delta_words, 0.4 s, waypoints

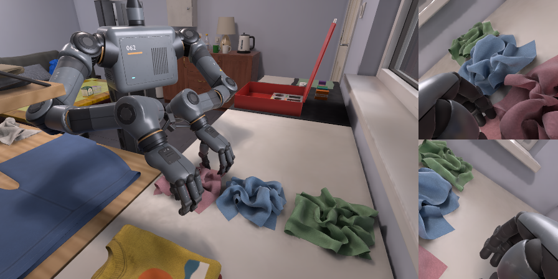R -57 366 400, 4 100 -3, 78 -5 -63, 27, tips 17 25 123, 25 69 125, 6 69 125, -15 69 121. L 16 416 589, 2 100 -2, -87 3 49, 29, tips 17 -24 124, 26 -69 125, 6 -70 125, -15 -70 121. Base. Camera 1199, 0 47 88, 100 0 0

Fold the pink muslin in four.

R right 1 open 1t500499500i500500500m500500500r500500500 L down 4 tipaway 0 close 1t500500500i500500500m500500500r500499500 B500500500
